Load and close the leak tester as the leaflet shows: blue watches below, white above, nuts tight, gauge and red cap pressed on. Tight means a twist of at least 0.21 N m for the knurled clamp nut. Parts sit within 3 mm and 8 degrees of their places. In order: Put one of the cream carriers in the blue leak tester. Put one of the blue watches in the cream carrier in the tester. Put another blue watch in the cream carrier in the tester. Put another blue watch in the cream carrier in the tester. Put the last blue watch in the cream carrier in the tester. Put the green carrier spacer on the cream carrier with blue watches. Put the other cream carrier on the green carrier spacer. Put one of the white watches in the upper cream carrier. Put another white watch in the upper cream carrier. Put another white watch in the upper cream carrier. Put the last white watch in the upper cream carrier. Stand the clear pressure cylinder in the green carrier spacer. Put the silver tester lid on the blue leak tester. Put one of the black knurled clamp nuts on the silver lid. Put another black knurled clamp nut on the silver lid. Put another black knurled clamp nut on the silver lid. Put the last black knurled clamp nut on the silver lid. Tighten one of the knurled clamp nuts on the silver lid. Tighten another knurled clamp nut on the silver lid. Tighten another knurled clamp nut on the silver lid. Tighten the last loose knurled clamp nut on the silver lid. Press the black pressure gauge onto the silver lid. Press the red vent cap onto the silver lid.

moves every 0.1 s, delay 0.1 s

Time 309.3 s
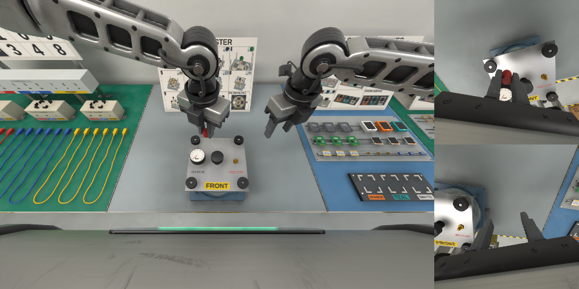C557 R548586316500600500592501540053e613529285 L496585311499600501586501448019e429506305 E500558

R550500515501477500500 L541500473500515500500
R539500512501482499500 L527500482500510500500
R526502508500488499500 L514501490500505499500
R512505504500494499500 L505500496500502499500
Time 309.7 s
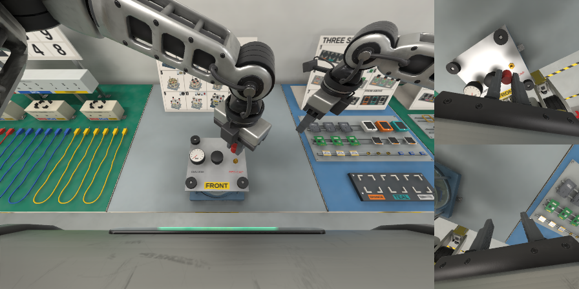C557 R570585322499600500573501568053e622528272 L514584300499600501572501431019e447506308 E500558

R504505501
R501503500
hold
hold
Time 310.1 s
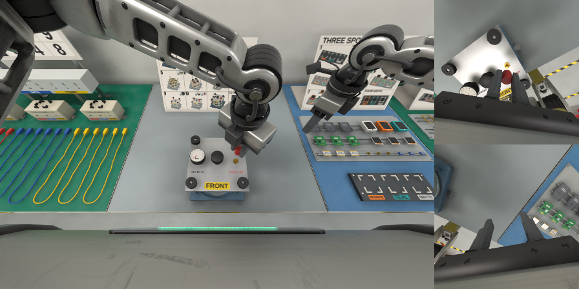C557 R574587323500600500570500572053e623529271 L515584298500600501571501429019e448506308 E500558

hold
hold
L500503499
L500506498
L500510498
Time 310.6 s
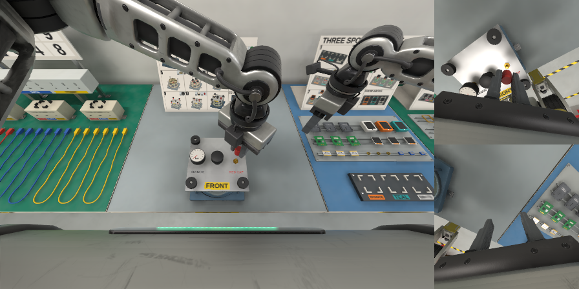C557 R573587323500600500570500572053e623529271 L515585298500600501571501430019e448506308 E500558

L500512500
L500514500
L500514500
L500511500
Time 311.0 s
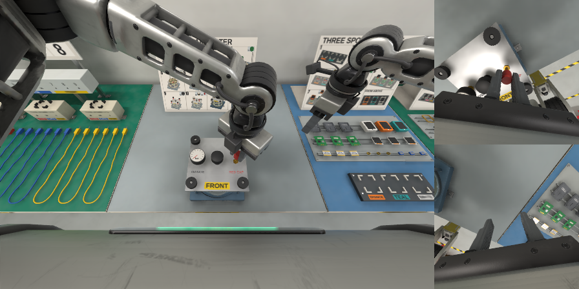C557 R573587323500600500570500572053e623529271 L515591298500600501571501429019e449509308 E500558

L500508500
L500507500
L500507500
L500508500
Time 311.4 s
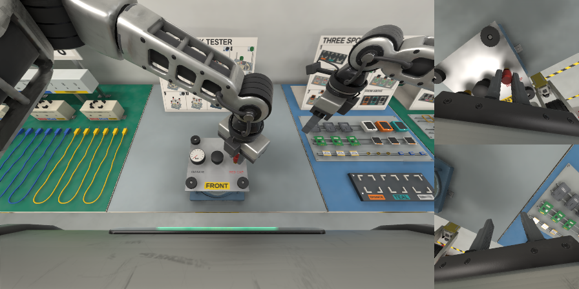C557 R573587323500600500570500572053e623529271 L515594298500600501571501429019e450511309 E500558

L500509500
L500509500
L500509500
L500511500
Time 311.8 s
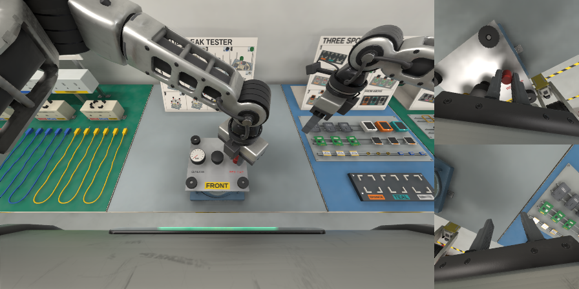C557 R573587323500600500570500572053e623529271 L515597298500600501571501429019e450513309 E500558

L500512500
L500511500499500500500
hold
hold
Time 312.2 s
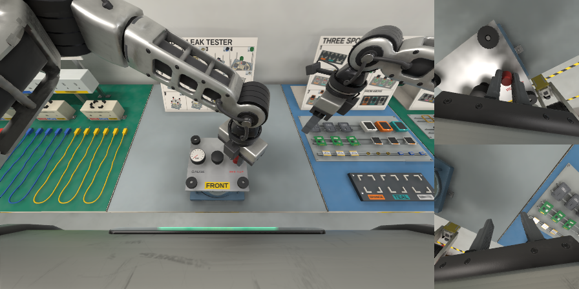C557 R573587323500600500570500572053e623529271 L516598298500600501571500429019e450514309 E500558

L500506500
L500504500
L500501500
L500499500
L500498500
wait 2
L500498500500500500510
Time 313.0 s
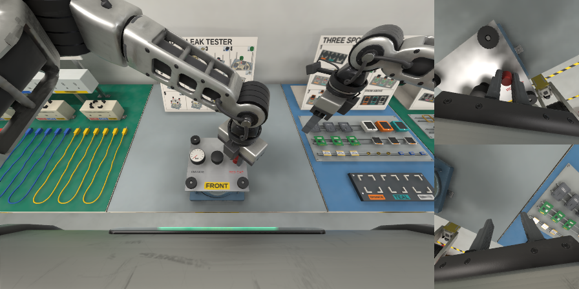C557 R573587323500600500570500572053e623528271 L515597298500600501571500429019e450513309 E500558

hold
hold
hold
L500496500
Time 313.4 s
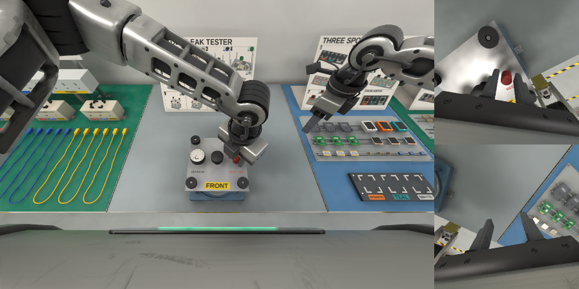C557 R573587323500600500570500572053e623529271 L515597298500600501571500429029e450513309 E500558

L500488500
L496480501500496500500
L489474503500488500500e486479496
L477477506500477500540e475479495
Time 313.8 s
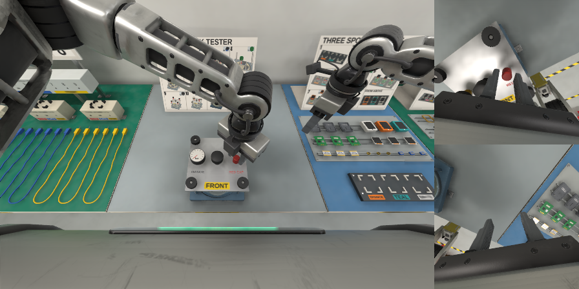C557 R573587323500600500570500572053e623529271 L515592298500600501572500431029e448510309 E500558

L465487510500464500540
L455496513499454500540
L451500514499449500518
L450501514500448500500e455492486
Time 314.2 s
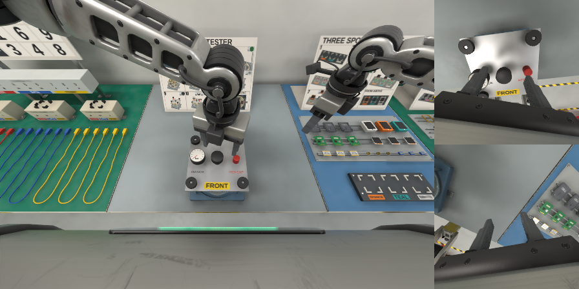C557 R573587323500600500570500572053e623529271 L500585302500600501597500475071e433504306 E500558

L450500514500448501500e456493483
L450500515500447501500e456496480
L449501515500447500500e456498476
L449500514500447500500e459500474
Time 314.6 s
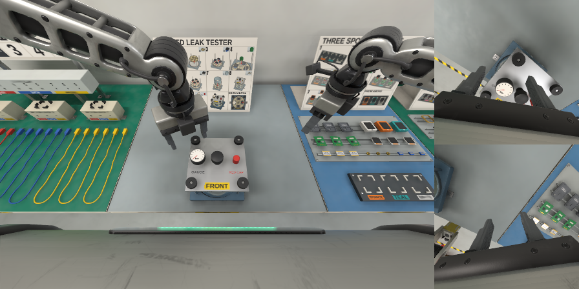C557 R573587323500600500570500572053e623529271 L478586309500600500585500553080e413502298 E500558

L450500514500447500500e463502473
L450500515500448500500e463511472
L450500515500448501500e465516472
L450500515500448501500e468521472
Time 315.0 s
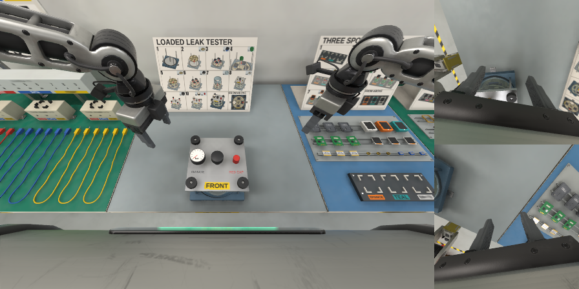C557 R573587323500600500570500572053e623529271 L456586315501600500521500598080e395504286 E500558

L451501514500448500500
L456501512500454500500
L465500510500464501500
L477501507500476501500
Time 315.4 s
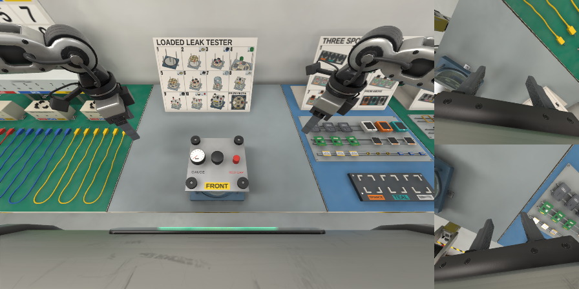C557 R573587323500600500570500572053e623529271 L435586321501600500447501585080e383511274 E500558

L489504503500488501500
L497505501
L500503501
L500501500500500500500
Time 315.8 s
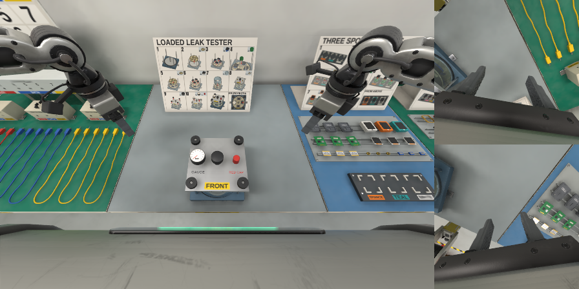C557 R573587323500600500570500572053e623529271 L428587323500600500429500571080e382513272 E500558

L500500500
hold
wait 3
L501500499
hold
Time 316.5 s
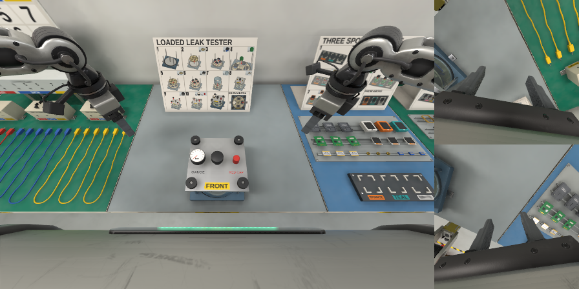C557 R573587323500600500570500572053e623529271 L429588323500600500429500570080e382513272 E500558

hold
hold
hold
hold
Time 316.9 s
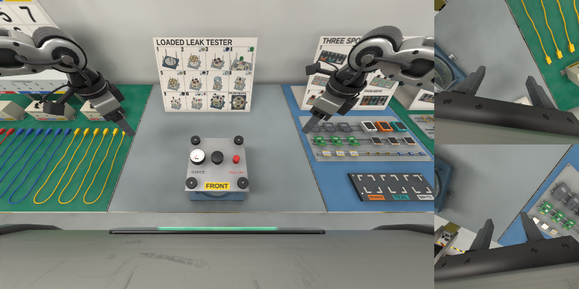C557 R573587323500600500570500572053e623529271 L429588322500600500429500570080e382513272 E500558

hold
hold
hold
hold
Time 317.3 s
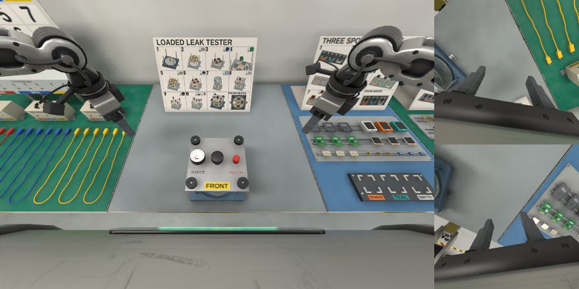C557 R573587323500600500570500572053e623529271 L429588322500600500429500571080e382513272 E500558

done
